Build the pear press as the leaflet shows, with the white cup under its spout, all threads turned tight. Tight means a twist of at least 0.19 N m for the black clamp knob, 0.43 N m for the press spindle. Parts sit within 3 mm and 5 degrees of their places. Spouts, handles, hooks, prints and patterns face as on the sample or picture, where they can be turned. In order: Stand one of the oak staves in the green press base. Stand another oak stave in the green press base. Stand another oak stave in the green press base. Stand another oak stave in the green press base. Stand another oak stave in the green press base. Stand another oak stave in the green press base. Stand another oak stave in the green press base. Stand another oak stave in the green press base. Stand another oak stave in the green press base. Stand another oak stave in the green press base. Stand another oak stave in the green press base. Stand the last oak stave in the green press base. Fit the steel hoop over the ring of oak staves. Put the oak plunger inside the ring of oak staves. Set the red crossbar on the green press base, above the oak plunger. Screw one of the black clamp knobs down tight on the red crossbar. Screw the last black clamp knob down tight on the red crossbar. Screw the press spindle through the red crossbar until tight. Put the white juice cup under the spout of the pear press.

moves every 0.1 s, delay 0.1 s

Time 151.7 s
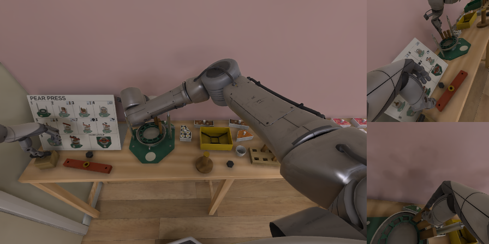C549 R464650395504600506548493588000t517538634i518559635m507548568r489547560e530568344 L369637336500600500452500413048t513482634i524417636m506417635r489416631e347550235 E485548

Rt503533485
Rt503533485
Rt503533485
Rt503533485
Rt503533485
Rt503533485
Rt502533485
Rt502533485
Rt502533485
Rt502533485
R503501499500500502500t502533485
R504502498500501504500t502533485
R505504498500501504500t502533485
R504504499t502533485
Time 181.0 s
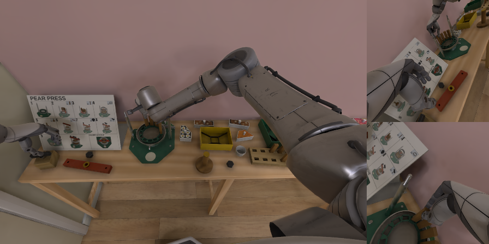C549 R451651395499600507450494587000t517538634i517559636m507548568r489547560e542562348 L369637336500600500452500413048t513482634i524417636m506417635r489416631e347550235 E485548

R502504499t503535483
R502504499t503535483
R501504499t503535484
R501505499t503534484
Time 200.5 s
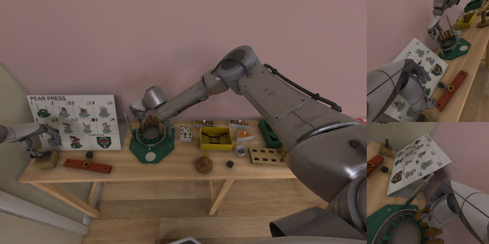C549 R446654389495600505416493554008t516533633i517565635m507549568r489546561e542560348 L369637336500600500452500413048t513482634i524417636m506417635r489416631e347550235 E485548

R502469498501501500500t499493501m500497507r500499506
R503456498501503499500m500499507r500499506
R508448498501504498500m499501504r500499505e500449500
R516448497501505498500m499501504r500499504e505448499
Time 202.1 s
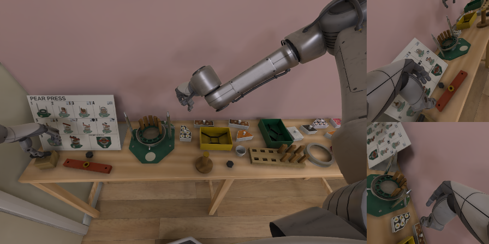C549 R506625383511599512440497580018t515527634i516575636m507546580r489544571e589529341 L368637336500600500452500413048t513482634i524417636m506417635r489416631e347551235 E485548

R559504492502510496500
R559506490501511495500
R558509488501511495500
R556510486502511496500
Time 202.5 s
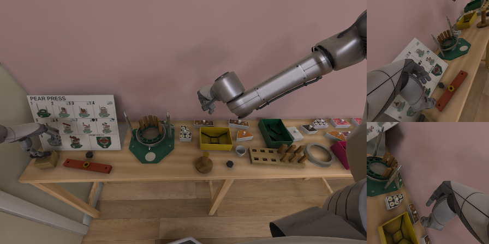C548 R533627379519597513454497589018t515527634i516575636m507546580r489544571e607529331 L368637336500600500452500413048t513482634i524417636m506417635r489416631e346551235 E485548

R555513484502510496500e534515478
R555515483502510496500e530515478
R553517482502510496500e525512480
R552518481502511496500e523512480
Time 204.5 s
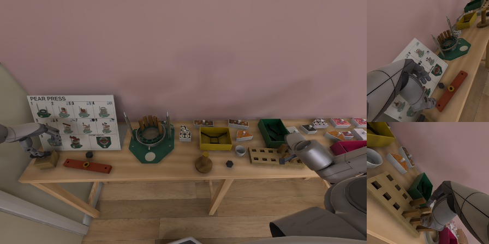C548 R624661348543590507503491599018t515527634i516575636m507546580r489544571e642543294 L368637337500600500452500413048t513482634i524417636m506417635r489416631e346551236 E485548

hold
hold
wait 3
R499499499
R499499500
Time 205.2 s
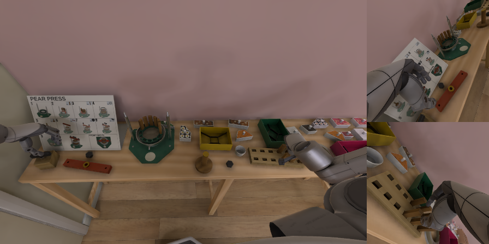C548 R624662348543590507503491599018t515527634i516575636m507546580r489544571e642545294 L368637337500600500452500413048t513482634i524417636m506417635r489416631e346551236 E485548

hold
hold
R500500499t500499500i500499500
R500502499t501503501i500495500
R500506499i500494500
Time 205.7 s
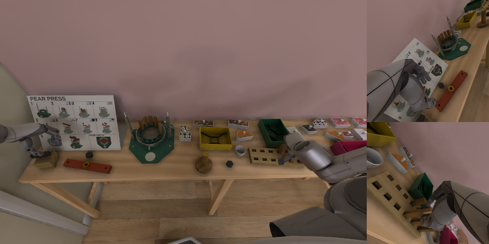C548 R623662348543590507503491600018t515527634i516575636m507546580r489544571e642545294 L368637337500600500452500413048t513482634i524417636m506417635r489416631e346551236 E485548

R500510499t501505500i500494500
R500513499t501506500i500494500
R500512499t501506500i500494500
R501508499t501505500i501493500
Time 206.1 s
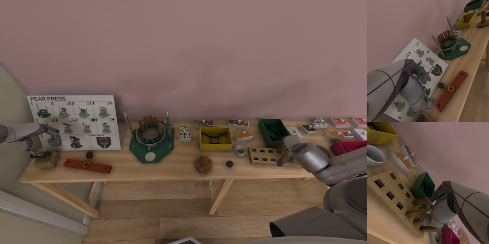C548 R623667348543590507503491600008t516533635i517567636m507547580r489544571e641549297 L368637337500600500452500413048t513482634i524417636m506417635r489416631e346551236 E485548

R500503499t501505500i501493500
Rt501505500i501493500
Rt500502499i500497499
R500500499t501514495i502485494m500500499r500500498
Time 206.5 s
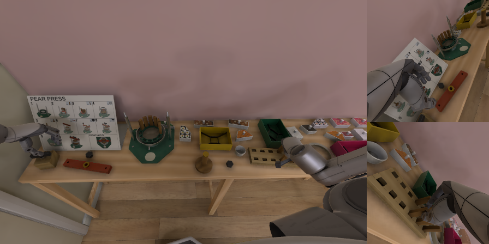C548 R623668348543590507503491599001t516537635i517562637m507547580r489544571e641550297 L368637337500600500452500413048t513482634i524417636m506417635r489416631e346551236 E485548

Rt503527489i505474487m500500497r500500497
R500498499t504535483i507467481m500500496r500500497
R500493499t504534484i507468482r500500497
R500486499t504535483i507467482m500500497r500500497
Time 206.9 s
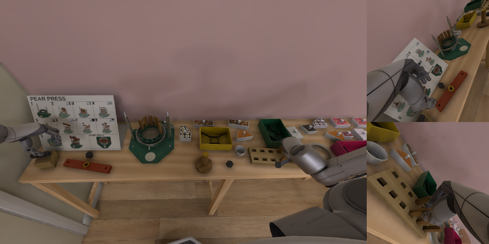C548 R623668348543590507503491600000t516538634i517559635m507547577r489544569e641550297 L368637337500600500452500413048t513482634i524417636m506417635r489416631e346551236 E485548

R498481499t504534484m500500497r500500497
R493480500500499500500t504534484m500500497r500500497
R480483503500496500500t504534484m500500497r500501497
R466486506500494500500t504534484m500500497r500501497
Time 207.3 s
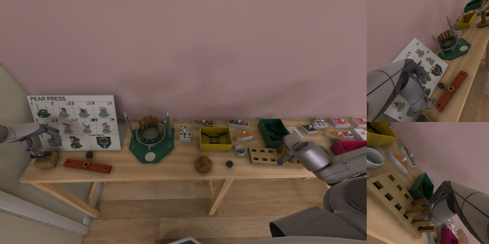C548 R622662348543590507503491600000t517539634i517560635m507547574r489544565e642545294 L368637337500600500452500413048t513482634i524417636m506417635r489416631e346551236 E485548

R453488508501492500500t504534484m500500497r500501497e492505517
R446489509501490500500t504534484m500500497r500501498e490508521
R443489509500487500500t504534484m500501497e488509522
R444489508500486501500t504534484r500502499e488508521
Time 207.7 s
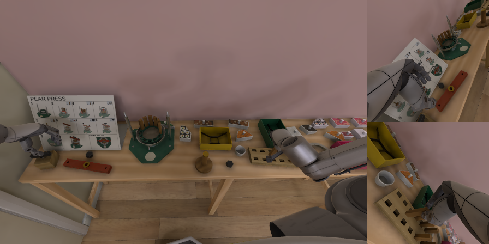C548 R602656352541590514490490599000t517539634i517560635m507547570r489545561e638547301 L368637337500600500452500413048t513482634i524417636m506417635r489416631e346551236 E485548

R444489508501485501500t504534484
R444489509501485501500t504534484
R445490509500484500500t504534484
R445489509500483501500t504534484e483506525
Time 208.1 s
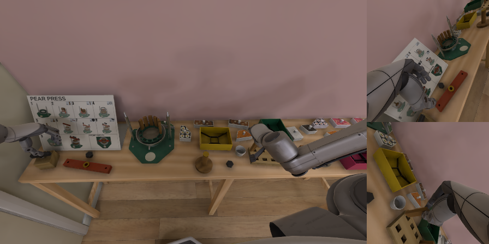C548 R582653356538590521472489595000t517539634i517560635m507548568r489547560e634550308 L368637337500600500452500413048t513482634i524417636m506417635r489416631e346551235 E485548

R444489509501482501500t504534484e480504525
R445488509501482501500t504534484e478504526
R445488509501482501500t504534484e478503524
R446489509501481501500t504534484e476502524
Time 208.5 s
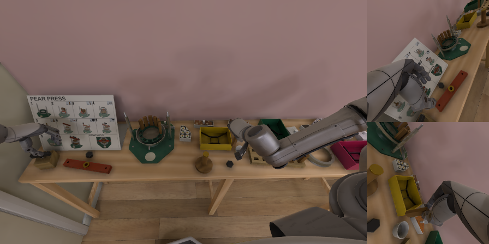C548 R559648360531590530449489586000t517539634i517560635m507548568r489547560e627552317 L368637337500600500452500413048t513482634i524417636m506417635r489416631e346551235 E485548

R445489509501481501500t504534484
R445489509500481501500t504534484
R446489509500481501500t504534484
R446488509501481501500t504534484e470496523
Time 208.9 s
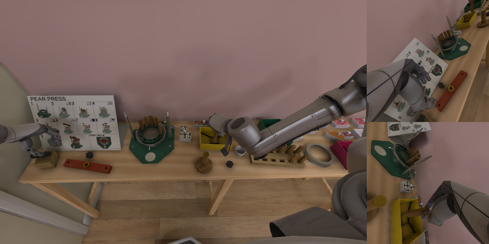C548 R536645365522590538429488569000t517539634i517560635m507548568r489547560e617553327 L368637336500600500452500413048t513482634i524417636m506417635r489416631e346551235 E485548

R446488509501481501500t503534484
R446488509500481501500t503534484
R446489510500482501500t503534484e467496520
R446489510501482501500t503534484e464494520
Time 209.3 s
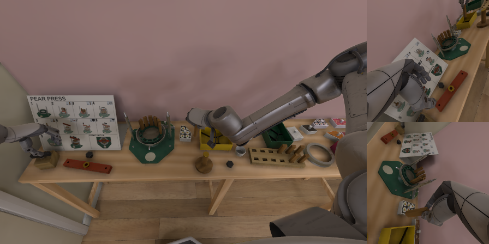C548 R510640369509590543412488545000t517539634i517560635m507548568r489547560e601551337 L368637336500600500452500413048t513482634i524417636m506417635r489416631e347551235 E485548

R446488510501483501500t503534484e464494519
R446488509500483501500t503534484e463495516
R446489509500484501500t503534484e461496515
R446488510501485501500t503534484e459494514
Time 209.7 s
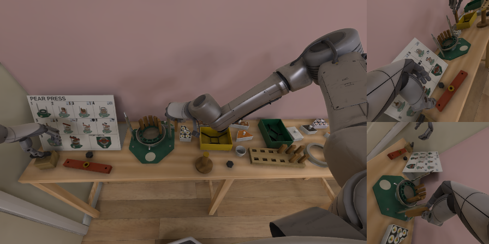C549 R487635374498590544403487522000t517539634i517560635m507548568r489547560e586547344 L368636336500600500452500413048t513482634i524417636m506417635r489416631e347550235 E485548

R447487511501487501500t503534484e456494512
R447490510500488501500t503534484e456498510
R446492510500488501500t503534484e454501508
R448498510500490501500t503534484e454508506
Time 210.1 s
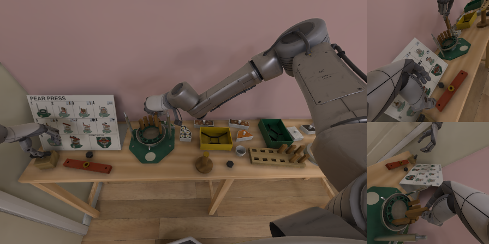C549 R467632378491589544401487506000t517539634i517560635m507548568r489547560e572545348 L368637336500600500452500413048t513482634i524417636m506417635r489416631e347551235 E485548

R455511508500493501500t503534484e457520504
R465526506501496501500t503534484e464534501
R480537504501498501500t503534484
R492540501t503534484
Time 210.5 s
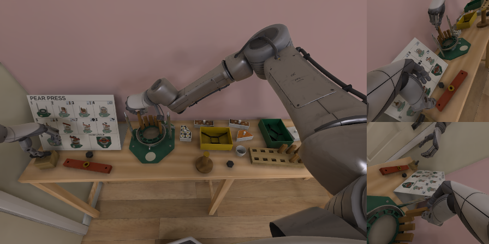C549 R447636381485589542401486495000t517539634i517560635m507548568r489547560e555551349 L369637336500600500452500413048t513482634i524417636m506417635r489416631e347550235 E485548

R501533500t503534484
R503520499t503534484
R503509499t503534484
Rt503534484
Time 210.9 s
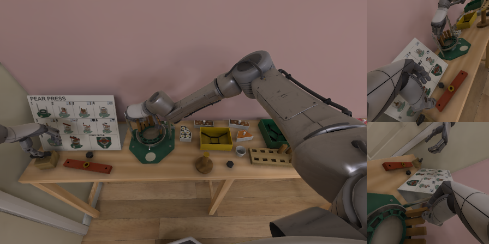C549 R445649382485589543401486494000t517539634i517560635m507548568r489547560e553565348 L369637336500600500452500413048t513482634i524417636m506417635r489416631e347551235 E485548

R501500500t503534484
Rt503534484
R502500499t503534484
Rt503534484
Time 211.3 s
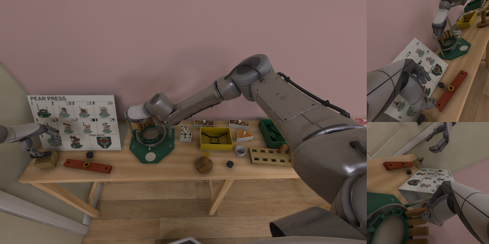C549 R445650382485589543401486494000t517539634i517560635m507548568r489547560e553566348 L368637336500600500452500413048t513482634i524417636m506417635r489416631e347551235 E485548

Rt503534484
Rt503534484
R502499499t503534484
Rt503534484
Rt503534484
R502499499t503534484
Rt503534484
Rt503534484
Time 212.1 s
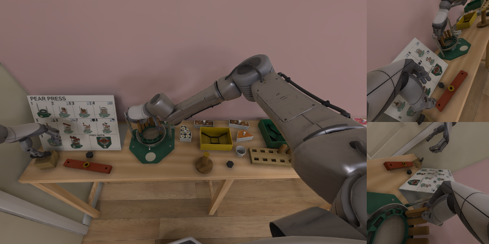C549 R445650382485589543401486494000t517539634i517560635m507548568r489547560e553566348 L368637336500600500452500413048t513482634i524417636m506417635r489416631e347551235 E485548

Rt503534484
Rt503534484
Rt503534484
Rt503534484
Rt503534484
Rt503534484
Rt503534484
R501499500500501500500t503534484
R501501500499502499500t503534484
R501503500499502499500t503534484
R501504499t503534484
R501505499t502534484
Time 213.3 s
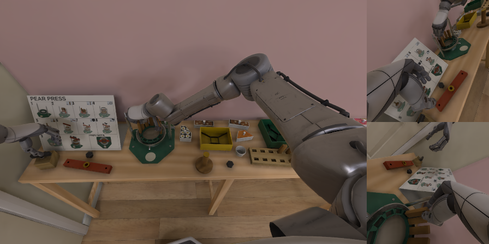C549 R445651382486590542401487497000t517539634i517560635m507548568r489547560e552566348 L368637336500600500452500413048t513482634i524417636m506417635r489416631e347551235 E485548

R501505499t502534484
R501505499t502534484
R501505498t502534484
R501505499t502534484
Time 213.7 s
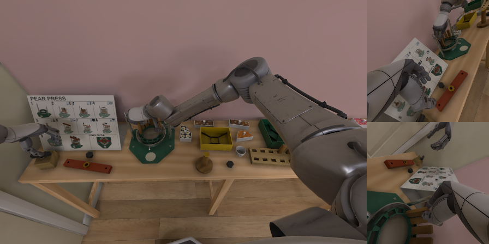C549 R445654382486590542401487497000t517539634i517560635m507548568r489547560e552569347 L368637336500600500452500413048t513482634i524417636m506417635r489416631e347551235 E485548

R502505499t502534484
R502504499t502534484
Rt502534484
Rt502534484
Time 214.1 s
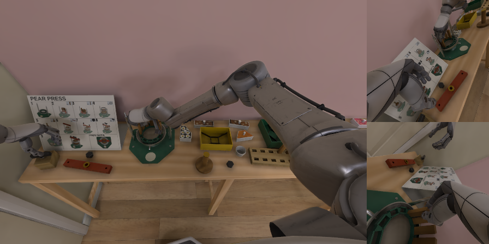C549 R445656382486590542401487497000t517539634i517560635m507548568r489547560e552571347 L368637336500600500452500413048t513482634i524417636m506417635r489416631e347551235 E485548

Rt502534484
Rt502534484
Rt500518494i503482493
R502499499t500499500i500499500
Ri500501500
hold
Rt500500499i500500499
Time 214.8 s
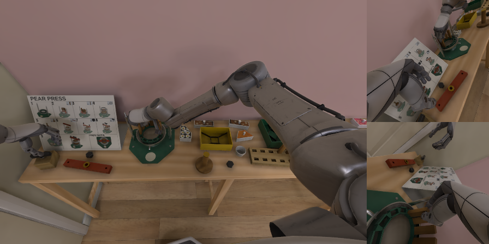C548 R445656382486590542401487497002t516536634i517561636m507548568r489547560e552571347 L368637336500600500452500413048t513482634i524417636m506417635r489416631e347551235 E485548

Ri500500499
R502496498t499496500i499505500m500500501r500500501
R503490495t499492500i499510500m500499505r500498505
R509483491500502500500t499492500i499510500m500499504r500499505
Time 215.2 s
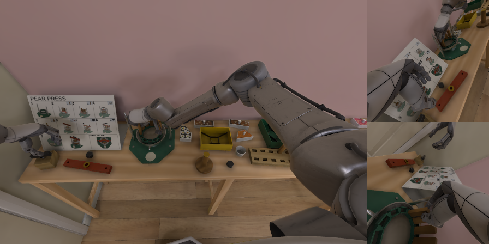C549 R445655382486590542401487497006t516534634i517565635m507548569r489547561e552569347 L368637336500600500452500413048t513482634i524417636m506417635r489416631e347551235 E485548

R518477486499504501500t499496500m500499508r500499506
R532478484498506502500t500500501i500502500r500499505
R546487483497508503500t500501500m500500505r500498505e543490499
R556495484496510503500t500501500i500499500e549498495
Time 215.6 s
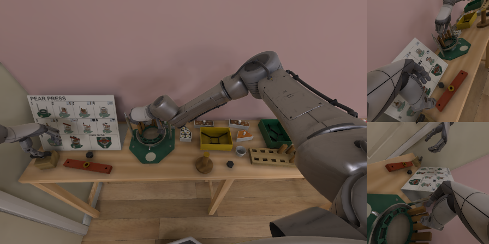C549 R452648377487590542401485502016t515528634i516573635m507547577r489545568e560564348 L369637336500600500452500413048t513482634i524417636m506417635r489416631e347551235 E485548

R558499486496511503500m500500502r500499502
R558499487496512503500m500500502
R558501486495513503500
R558500486495514504500e552505480
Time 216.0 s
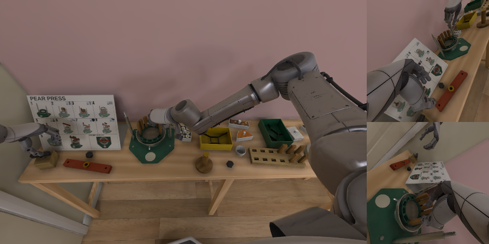C549 R474646371489591539403481517014t515529634i516573635m507547579r489543571e582564344 L368637336500600500452500413048t513482634i524417636m506417635r489416631e347550235 E485548

R559500485495515504500e550504477
R559500486495515504500e549503474
R558500486495516504500e548502471
R558500487495517505500e546499469
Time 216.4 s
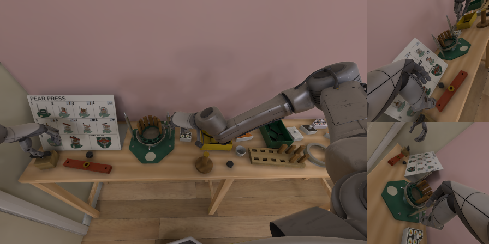C548 R500646365492594534412478541014t515529634i516573635m507547580r489543571e608566332 L368637336500600500452500413048t513482634i524417636m506417635r489416631e347551235 E485548

R558500487494517505500
R558502488494517505500
R559502489494517505500
R559503491494517505500e534489464
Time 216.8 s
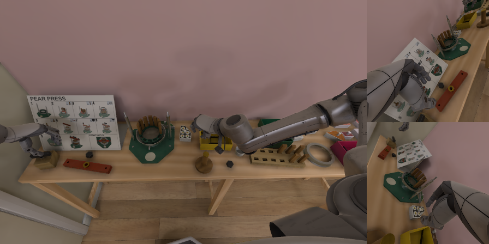C548 R524647360492596528426476563014t515529634i516573635m507547580r489543571e626564317 L368637336500600500452500413048t513482634i524417636m506417635r489416631e346551235 E485548

R559503493494518504500e530485466
R559504496494518504500e526484467
R559506497494518505500e523483468
R559506499495517505500
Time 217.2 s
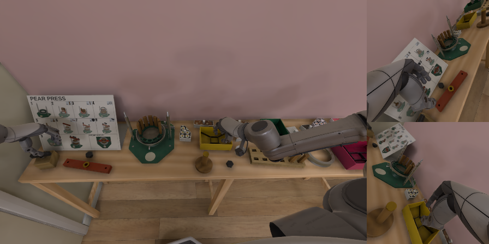C548 R545648358492597522443477579014t515529634i516573635m507547580r489543571e635559306 L368637337500600500452500413048t513482634i524417636m506417635r489416631e346551235 E485548

R559507501495517504500
R559507502495516504500
R559508502495516505500
R559508501495516505500
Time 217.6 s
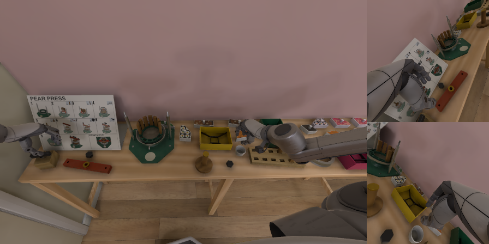C548 R571651358490598517467481593014t515529634i516573635m507547580r489543571e644550291 L368637337500600500452500413048t513482634i524417636m506417635r489416631e346551235 E485548

R559507502495515504500e506486484
R559507502495514503500e504486488
R559507502495513503500e503488490
R558507501496513504500e504493488
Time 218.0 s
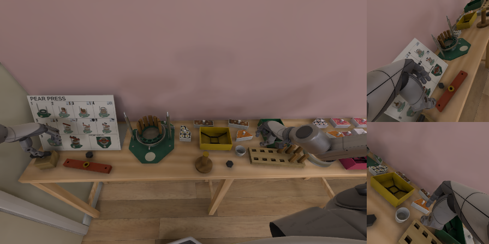C548 R595655359487598512488487598014t515529634i516573635m507547580r489543571e646545285 L368637337500600500452500413048t513482634i524417636m506417635r489416631e346551236 E485548

R558507501497512503500e505500486
R551507501497510503500e508510479
R540506501497507502500e509519476
R531504499498505501500e509522474
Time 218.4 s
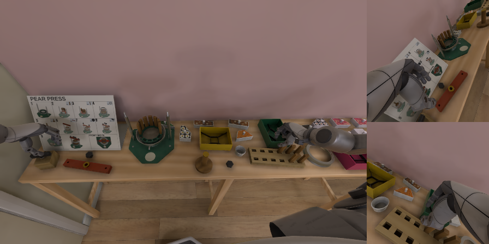C548 R616658360484598509504491600014t515529634i516573635m507547580r489543571e649548277 L368637337500600500452500413048t513482634i524417636m506417635r489416631e346551235 E485548

R525503500500504501500
R516507499500503500500
R508508499500502500500
R503504501
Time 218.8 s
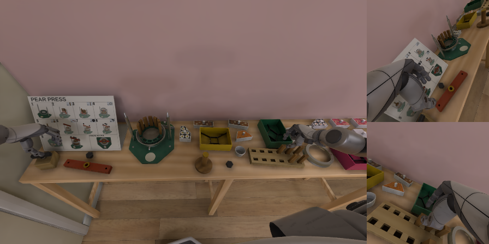C548 R625662360483598508509493599014t515529634i516573635m507547580r489543571e650556271 L368638337500600500452500412048t513482634i524417636m506417635r489416631e346551236 E485548

hold
hold
hold
R500499498
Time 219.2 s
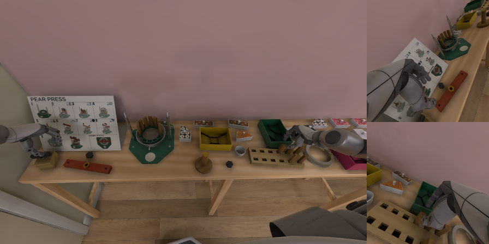C548 R625663360483598508509493599014t515529634i516573635m507547580r489543571e651557270 L368638337500600500452500413048t513482634i524417636m506417635r489416631e346551236 E485548

hold
R499499498
hold
R499499499
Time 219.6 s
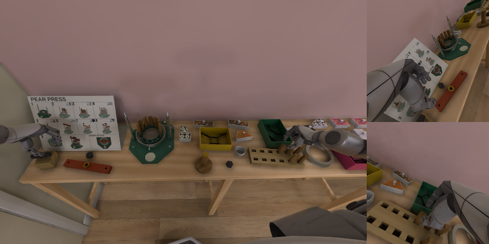C548 R625663360483598508509493599014t515529634i516573635m507547580r489543571e650556271 L368638337500600500452500413048t513482634i524417636m506417635r489416631e346551236 E485548

hold
hold
R500502499t500501500i500499500
R501506498500499500500t501504500i500495500
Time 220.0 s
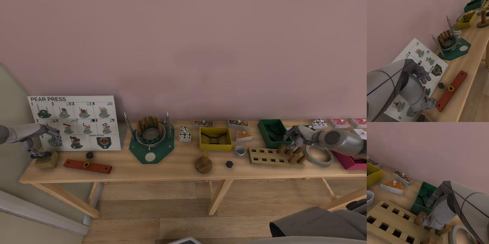C548 R625663360483598508509493599014t515529634i516573635m507547580r489543571e650556271 L368638337500600500452500413048t513482634i524417636m506417635r489416631e346551236 E485548

R501511498
R501513498500499500500t501504500i500495500
R500511499t500504500i500495500
R500508499i500495500
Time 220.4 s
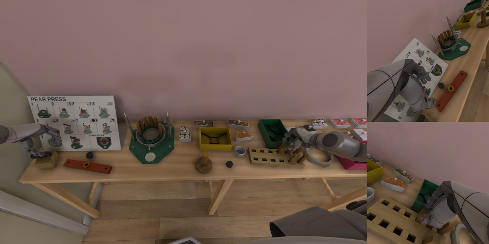C548 R625668360483598508508493599007t516534634i517567636m507547580r489543571e650562269 L368638337500600500452500413048t513482634i524417636m506417635r489416631e346551236 E485548

Rt501503500i501495500
R500501499t501504500i501495500
Ri501494500
R500498499t500505499i501493498
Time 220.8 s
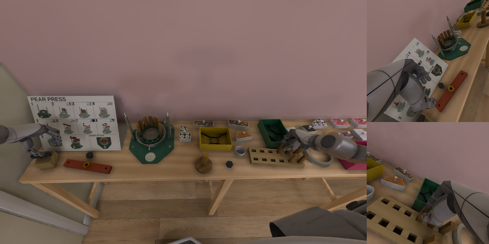C548 R625669360483598508508493599001t516537634i517562636m507547580r489543571e650565269 L368638337500600500452500413048t513482634i524417636m506417635r489416631e346551236 E485548

R500492499t502518493i503481491m500500497r500500498
R500486499t504531486i506471484r500500497
R498482498t504534484i507469483m500500496r500500497e501482502
R492480499500501500500t504533484i507468483m500500497r500500497e501479505
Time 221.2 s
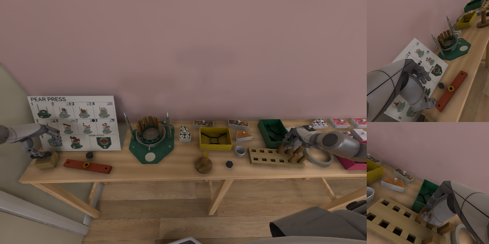C548 R625665360483598508508493599000t517539634i517560635m507547577r489543568e651560269 L368638337500600500452500413048t513482634i524417636m506417635r489416631e346551236 E485548

R478482499500502500500t504533485m500500497r500500497
R464486499500503500500t504532485m500500497r500500497
R452486501501505500500t504532485m500500497r500501497
R446490500500507500500t504532485m500500497r500501497
